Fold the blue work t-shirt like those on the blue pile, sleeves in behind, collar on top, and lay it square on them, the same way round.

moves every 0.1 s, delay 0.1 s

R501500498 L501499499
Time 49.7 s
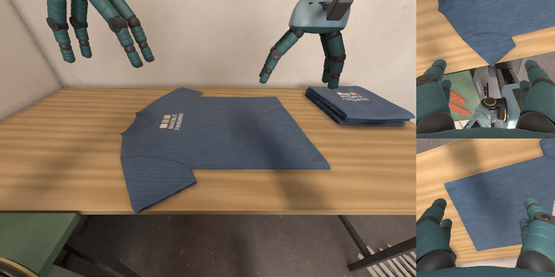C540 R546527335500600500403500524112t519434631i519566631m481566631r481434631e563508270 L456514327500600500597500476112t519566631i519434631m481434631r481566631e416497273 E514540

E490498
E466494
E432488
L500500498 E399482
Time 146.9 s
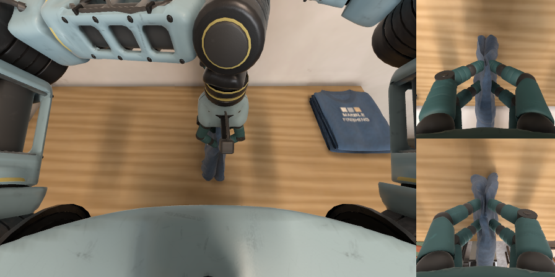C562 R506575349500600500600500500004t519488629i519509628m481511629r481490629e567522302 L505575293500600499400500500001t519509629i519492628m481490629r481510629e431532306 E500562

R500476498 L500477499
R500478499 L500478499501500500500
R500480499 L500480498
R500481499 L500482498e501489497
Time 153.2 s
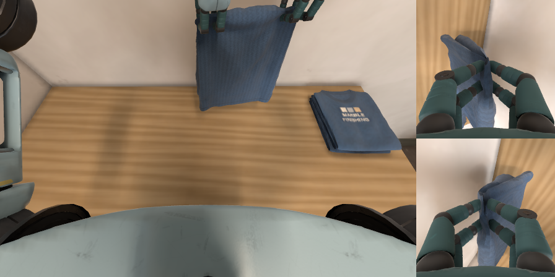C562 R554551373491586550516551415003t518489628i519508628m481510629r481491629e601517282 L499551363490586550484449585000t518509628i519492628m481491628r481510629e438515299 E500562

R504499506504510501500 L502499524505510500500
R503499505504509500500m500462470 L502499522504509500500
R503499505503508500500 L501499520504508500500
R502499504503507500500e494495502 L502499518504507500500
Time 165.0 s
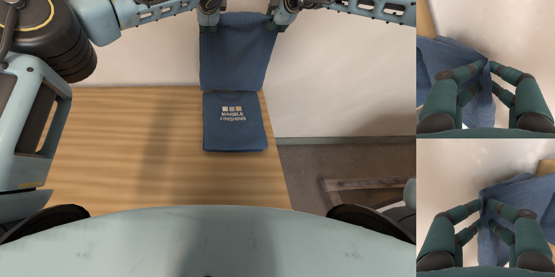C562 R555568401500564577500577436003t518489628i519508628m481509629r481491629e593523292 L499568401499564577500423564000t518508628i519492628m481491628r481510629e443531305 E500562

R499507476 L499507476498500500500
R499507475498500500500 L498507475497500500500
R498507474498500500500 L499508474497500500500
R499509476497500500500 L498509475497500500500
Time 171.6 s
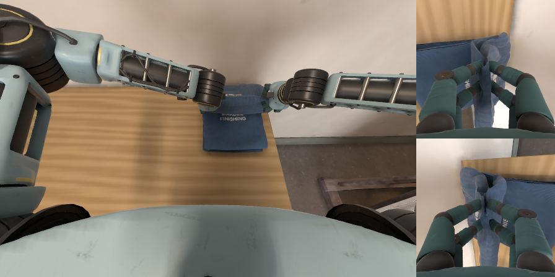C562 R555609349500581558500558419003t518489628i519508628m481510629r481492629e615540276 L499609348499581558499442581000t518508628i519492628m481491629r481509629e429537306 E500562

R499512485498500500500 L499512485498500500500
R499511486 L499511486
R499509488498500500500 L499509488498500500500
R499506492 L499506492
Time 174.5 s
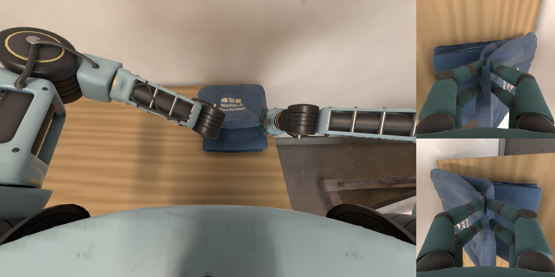C562 R555625334499585553501553415003t518489628i519508628m481510629r481492629e618548272 L500625333500584554499446584000t518508628i519492628m481491629r481509629e431545308 E500562

R500517483498500500500e502514495 L500518483
R500517484 L499517483
R500517484 L499516484
R499516485499500500500 L499515485499500500500
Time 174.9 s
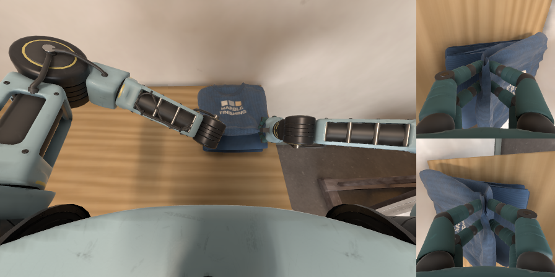C562 R555630329499585552501552415003t518489628i519508628m481510629r481492629e619551271 L500630328500585552499448585000t518508628i519492628m481491629r481509629e433548308 E500562

R499514486 L499515486
R499513487499500500500 L499514488498500500500e506507500
R499512488498500500500 L499512489
R499510490 L499510490
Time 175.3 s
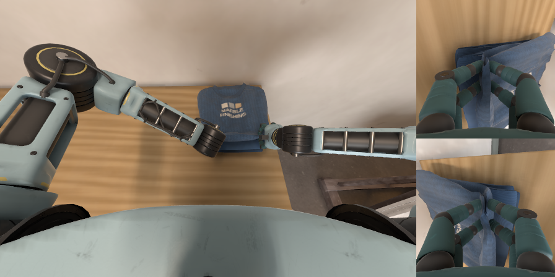C562 R555635325499586552501552414003t518489628i519508628m481510629r481492629e619554270 L500635324500586552499448586000t518508628i519492628m481491629r481509629e434551308 E500562

R499508491 L499509491
R499505494
hold
hold
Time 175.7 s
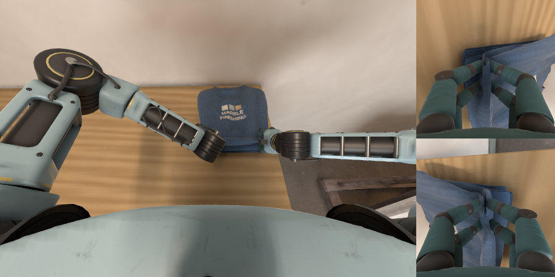C562 R555638322499586550501550414003t518490628i519508628m481510629r481492629e619555271 L500639322500586551499449586000t518508628i519492628m481491629r481509629e435553308 E500562

hold
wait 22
R499502498 L499501498499500499500
R499503498499501500500 L499503498
R499504497 L499504497
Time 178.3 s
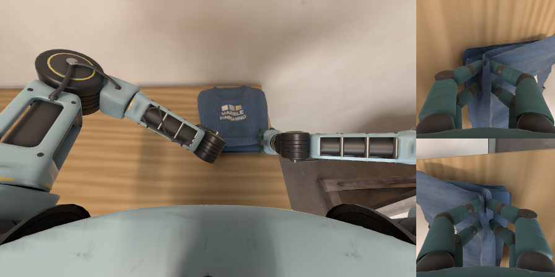C562 R555639322499586550501550414003t518490628i519508628m481510629r481492629e619555271 L500639321500586551499449586000t518508628i519492628m481491629r481509629e435553308 E500562

R499504497t500524486i500465474m500464472r500535472 L499504497499500500500t501478486i500533475m500536473r500464473
Rt500521489i500469478m500467477r500532477 Lt501482490i500528482m500530480r500470480
R500501497t501520490i500470480m500469479r500530479 L499501497t501484492i500525485m500527483r500472483
R500499497498500500500t501514493i500477487m500476486r500523486 L500500497498500500500t500489495i500518490m500521489r500479489
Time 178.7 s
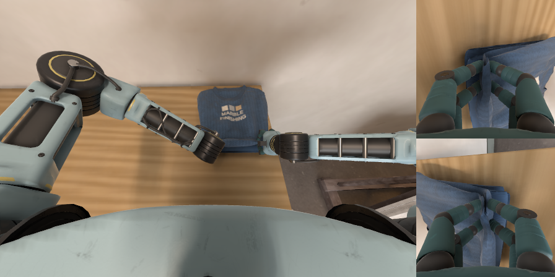C562 R555640321500587550500550413003t518490628i519509628m481510629r481492629e618556271 L500640321500587550499450587000t518508628i519492628m481491629r481509629e435554308 E500562

R499498497496500500500t501501500i500495498m500494497r500505497 L500499496496500500500t500501500i500502499m500504498r500496498
R499498496494500500500t500493503i500508502m500507502r500491502 L500498496494500500500t500509503i500490503m500492502r500508502
R499498496493500500500t500489503i500512502m500512502r500487502 L499497496493500500500t500512503i500487503m500489502r500511502
R499497495492500500500t500488502i500515502m500515502r500485502 L499497496492500500500t500514503i500484503m500487502r500514502
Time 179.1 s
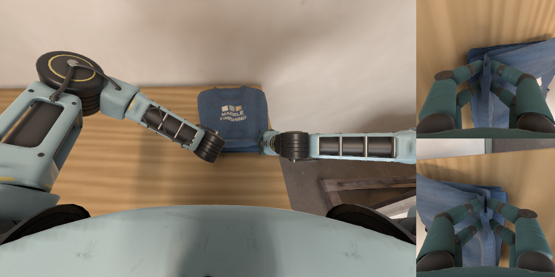C562 R555640321500588547500547412008t518487630i519511629m481511629r481490629e618555271 L500640320500588547499453588004t518511629i519491629m481488630r481511630e435554308 E500562

R499496496492500500500i500510501m500510501r500490501 L499497496492500500500t500507501i500491501m500491501r500510501
R499496496492500500500t500495500i500507500m500507500r500493500 L499497496492500499500t500506500i500493500m500493500r500507500
R499496496492500500500t500496500i500505500m500505500r500495500 L499496496492500499500t500504500i500495500m500495500r500505500
R499496496492500500500t500496500i500504500m500504500r500496500 L499496496492500499500t500505500i500495500m500495500r500504500
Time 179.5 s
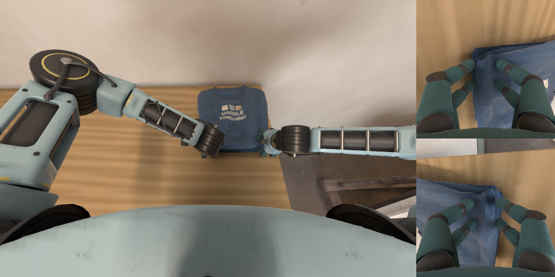C562 R555640320500592540500540408032t518475631i519524631m481524631r481476631e618554272 L500640319500592539499461592030t518523632i519477631m481476631r481524631e433553308 E500562

R499496496492500500500t500495500i500505500m500505500r500495500 L499496496492500500500t500505500i500495500m500496500r500504500
R499496496492500499500t500496500i500505500m500505500r500495500 L499496496492500500500t500505500i500495500m500495500r500505500
R499496495492500499500t500495500i500505500m500505500r500494500 L499496496492500500500t500504500i500495500m500495500r500505500
R499495494492500500500t500495500i500505500m500505500r500495500 L499495495492500500500t500505500i500494500m500494500r500506500
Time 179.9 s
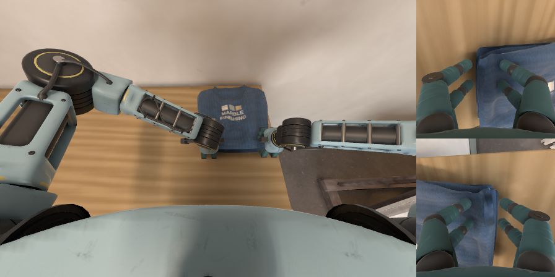C562 R555639318500595532500532405042t518470631i519529631m481529631r481471631e618553272 L500639318500595531499469595041t518529632i519472631m481472631r481528631e432552308 E500562

R499494493492500500500t500495500i500505500m500505500r500495500 L499494493492500500500t500505500i500495500m500495500r500505500
R499492492492500500500i500505500m500505500r500496500 L499492492492500500500i500495500m500495500r500505500
R500489491492500500500 L499489491492500500500t500503500
R502485492492500500500 L497485492492500500500
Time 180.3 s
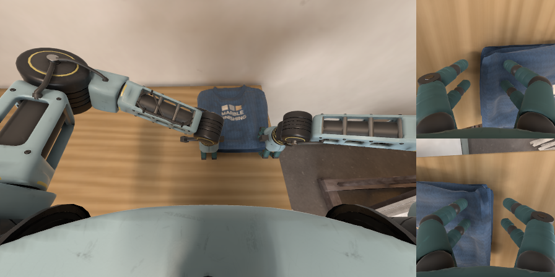C562 R555637317500597524500524403053t518465631i519534631m481534631r481466631e618552273 L500637316500597523499477597052t518535632i519466631m481466631r481534631e430552308 E500562

R504481492492500500500 L494481492492500500500
R506476495492500500500 L492477494492500500500
R506473497492499500500 L491474497492500500500
R507471500492500500500 L491471501492500499500
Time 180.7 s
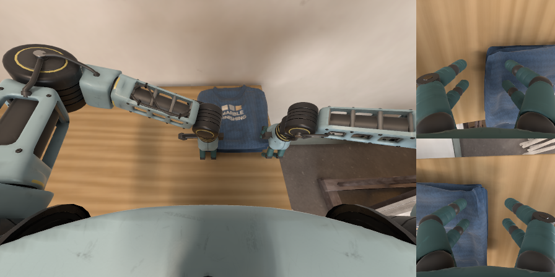C562 R556632314500599516500516401055t518465631i519536631m481536631r481465631e619550271 L499632314500599515499485599056t518536632i519464631m481464631r481536631e428550307 E500562

R507470503492500500500 L491471504492500500500
R507472505492500500500 L491472505492500500500
R507474507492500499500 L491474506492500500500
R507479506493500499500 L491479505493500500500e491492497
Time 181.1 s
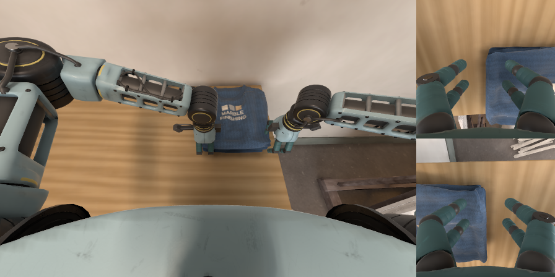C562 R559624315499600507500507400055t518465631i519536631m481536631r481465631e620547269 L496624314500600507499493600056t518536632i519464631m481464631r481536631e423546306 E500562

R507484504494500499500 L491484504494500500500e492491497
R505490502 Le495494498
R503494501498500500500
hold
